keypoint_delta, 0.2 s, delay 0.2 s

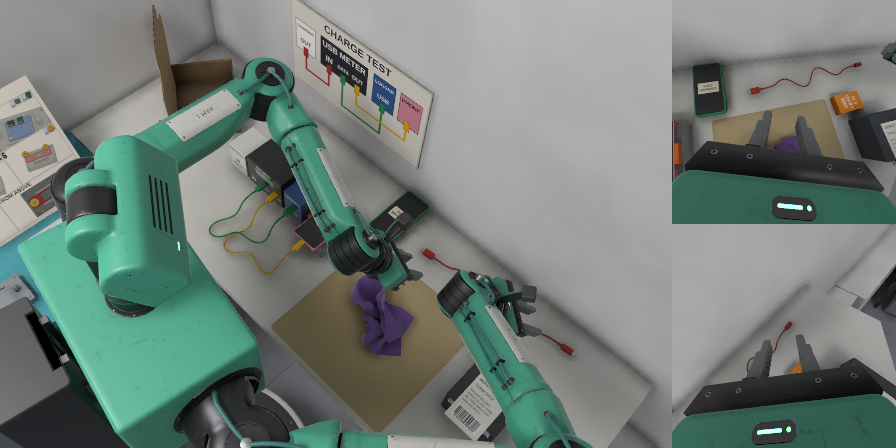R 407 1142 513, 77 64 7, 8 0 -100, 36. L 180 1146 633, 61 75 26, 40 0 -92, 36. Base. Camera 1301, 2 84 54, 100 -2 0

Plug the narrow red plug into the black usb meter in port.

R500500500500500500500500500 L500500500500500500500500500 B506498442
